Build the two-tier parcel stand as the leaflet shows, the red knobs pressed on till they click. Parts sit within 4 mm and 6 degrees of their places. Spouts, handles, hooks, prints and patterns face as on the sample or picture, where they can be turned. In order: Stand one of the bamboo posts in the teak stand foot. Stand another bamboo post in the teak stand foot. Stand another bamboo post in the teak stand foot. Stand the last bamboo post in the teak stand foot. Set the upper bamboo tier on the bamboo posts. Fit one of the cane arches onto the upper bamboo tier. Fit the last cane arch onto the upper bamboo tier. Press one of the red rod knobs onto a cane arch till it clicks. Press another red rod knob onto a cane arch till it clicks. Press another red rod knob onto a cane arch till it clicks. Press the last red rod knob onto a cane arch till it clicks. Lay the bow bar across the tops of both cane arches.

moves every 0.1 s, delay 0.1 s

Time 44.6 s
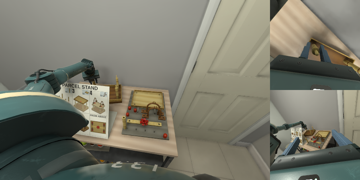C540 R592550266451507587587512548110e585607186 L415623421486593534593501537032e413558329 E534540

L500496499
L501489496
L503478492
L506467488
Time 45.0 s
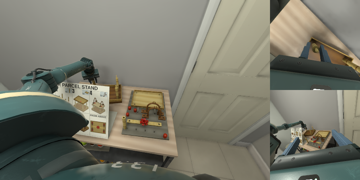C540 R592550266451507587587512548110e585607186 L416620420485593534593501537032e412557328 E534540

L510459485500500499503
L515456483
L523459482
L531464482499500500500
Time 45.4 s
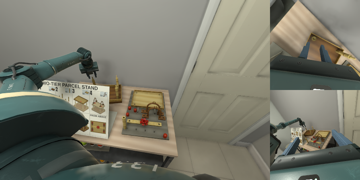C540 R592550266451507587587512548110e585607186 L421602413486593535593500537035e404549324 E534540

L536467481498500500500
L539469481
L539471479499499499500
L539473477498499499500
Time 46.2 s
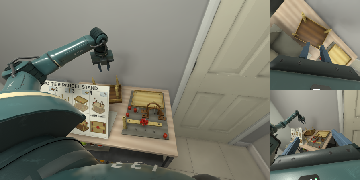C540 R592550266451507587587512548110e585607186 L454577392486594532592501538035e406546326 E534540

L534496461
L533501459498500499500
L530506457e508504505
L527511457498500499500e509505505
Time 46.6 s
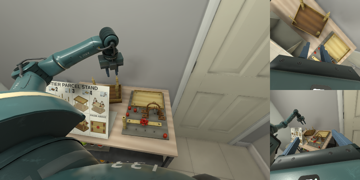C540 R592550266451507587587512548110e585607186 L469576374487594531592500538035e410548329 E534540

L524516457e507506504
L521522456498500500500e506503504
L517526457498499500500e507503504
L514528458
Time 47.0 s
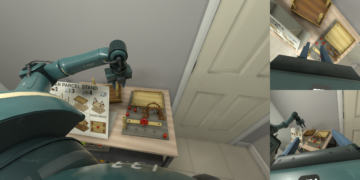C540 R592550266451507587587512548110e585607186 L479584355487595529592501538035e413550331 E534540

L511531459498500499500
L510532460498500499500
L508532464
L507531471499500500500
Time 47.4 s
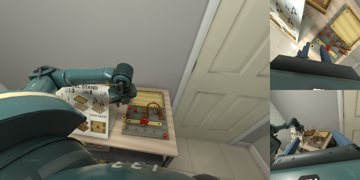C540 R592550266451507587587512548110e586606186 L484597337488595528592501539035e417555332 E534540

L504527482
L501521494
L500514500
L500506501
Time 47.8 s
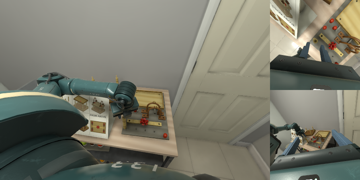C540 R592550266451507587587512548110e586606186 L485608331488595527592501539035e419561331 E534540

hold
hold
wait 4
L499506501499500499500
L499514503
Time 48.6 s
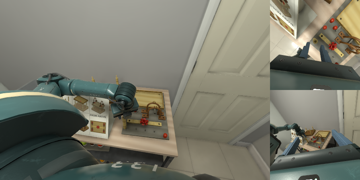C540 R592550266451507587587512548110e585606186 L485609331488595527592501539035e419562331 E534540

L498522506
L498527508
L497526507
L497521505
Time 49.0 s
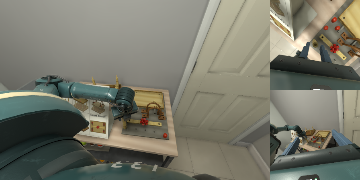C540 R592550266451507587587512548110e585606186 L485618333488596526592501539035e417563329 E534540

L498515504
L499510503
L499505502
hold
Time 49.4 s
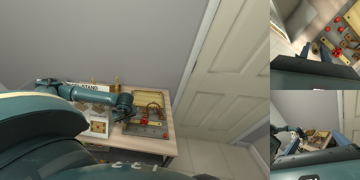C540 R592550266451507587587512548110e585606186 L484625335488596526592501539035e416565328 E534540

hold
L501500500500500500465
hold
hold
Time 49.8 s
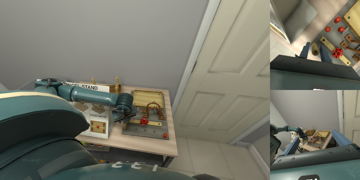C540 R592550266451507587587512548110e586606186 L484626335488596526592501539032e416565328 E534540

hold
hold
hold
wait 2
Le500493503
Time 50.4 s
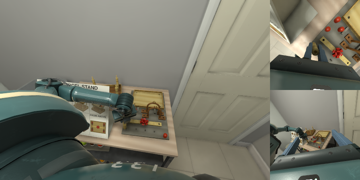C540 R592550266451507587587512548110e585606186 L484626335488596526592501539019e416565328 E534540

Le502487506
Le502485507
Le503483508
Le504483508
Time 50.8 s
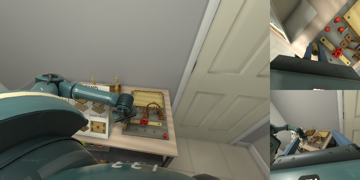C540 R592550266451507587587512548110e585607186 L484626335489596526592500539019e417561330 E534540

Le504485507
Le504484507
Le505483507
Le505485506
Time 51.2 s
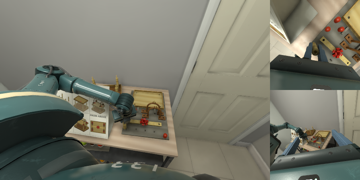C540 R592550266451507587587512548110e585607186 L484626335489596526592500539019e419554333 E534540

Le507485506
Le507481507
L500499500
Le503494502
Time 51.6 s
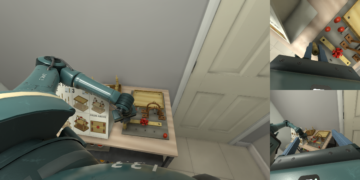C540 R592550266451507587587512548110e585607186 L484626335489596526592500539019e422546336 E534540

hold
hold
hold
L500493500
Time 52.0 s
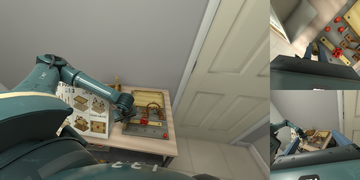C540 R592550266451507587587512548110e585607186 L484626335488596526592501539019e422545337 E534540

L500485500500499499500
L500475500
L499468502
L497466506500496500500
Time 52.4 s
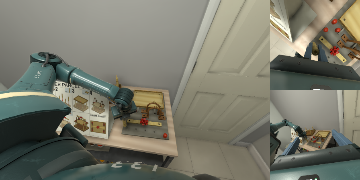C540 R592550266451507587587512548110e585607186 L484617335489596526592500540019e420543336 E534540

L496466511500491500500
Re499500500 L494464517500486501500e494485497
L493462522500483501500e495484497
L492460524500482500500
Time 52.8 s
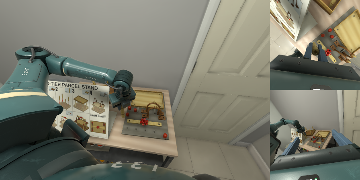C540 R592550266451507587587512548110e585607186 L481602341485596524584500554019e416537334 E534540

L492460524500482500500
L491461524500482501500
L490462524500482501500
L488465525500482500500
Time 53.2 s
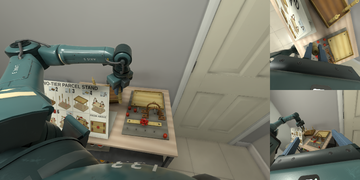C540 R592551266451507587587512548110e585607186 L477584352479596518566500575019e415532332 E534540

L486469526500481500500
L482473527500481501500
L480478528500482501500
L475485529501482500500
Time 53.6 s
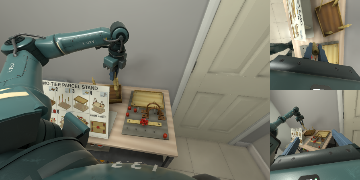C540 R592551266451507587587512548110e585607186 L470571363475596511542501591019e415529332 E534540

L471491530501482500500e495496496
L466497529500482501500
L464502528500482501500
L462507525500482501500
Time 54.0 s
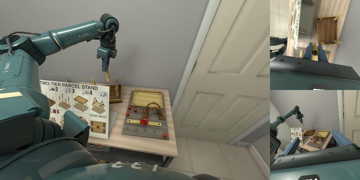C540 R592550266451507587587512548110e585607186 L457567376472596503515501599019e413528331 E534540

L460510521501482500500
L458513516501482500500
L458516513500482500500
L458517511500482501500
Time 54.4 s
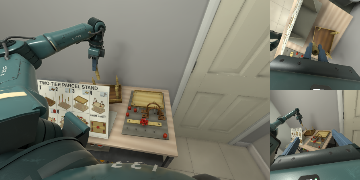C540 R592550266451507587587512548110e585607186 L439572384473596495486501599019e409531329 E534540

L460518508500483501500
L470517505501487500500
L481516503501492500500
L489516502500496501500
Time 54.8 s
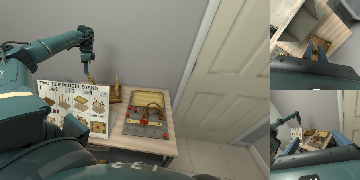C540 R592550266451507587587512548110e585607186 L423580387474596489464501593019e406534326 E534540

L495516501
L499510500
hold
hold
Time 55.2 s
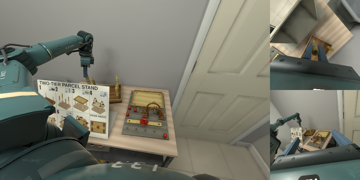C540 R592550266451507587587512548110e585607186 L421586388474596488462501593019e405535326 E534540

hold
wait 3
L495504499501500500500
L491508497
L492509497501500499500
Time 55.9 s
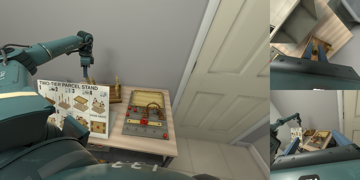C540 R592551266451507587587512548110e585607186 L420586388474596489462500593019e405536325 E534540

L496508499
L498508500
L500509500
L500512500
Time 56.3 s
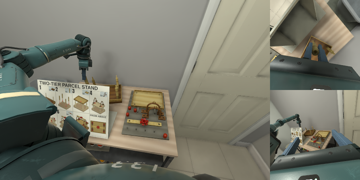C540 R592550266451507587587512548110e585607186 L418590387475596490462500593019e403537323 E534540

L500516500
L500522500
L500527500
L500531500
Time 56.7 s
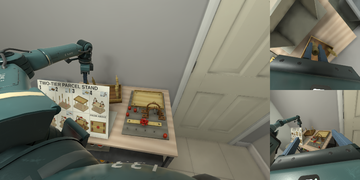C540 R592550266451507587587512548110e585607186 L418597387475596490462500593019e403538324 E534540

L500533500
L500534500e505503505
L500533500e506502507
L500527500
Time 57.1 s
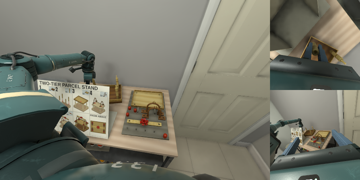C540 R592551266451507587587512548110e585607186 L418612387474596490462500593019e405540325 E534540

L501521500
L500516500
L500511500
L500505500
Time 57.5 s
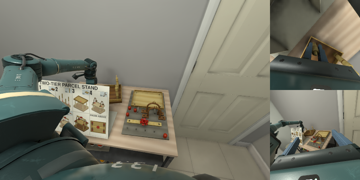C540 R592550266451507587587512548110e585607186 L418622387475596490462500593019e407541327 E534540

L500501500
hold
hold
L500500500500501501513
hold
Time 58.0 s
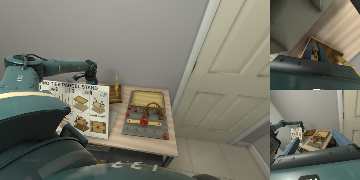C540 R592550266451507587587512548110e585607186 L418623387474596490463500593019e408542328 E534540

L501500500500500500500
hold
L501495501
L503488501
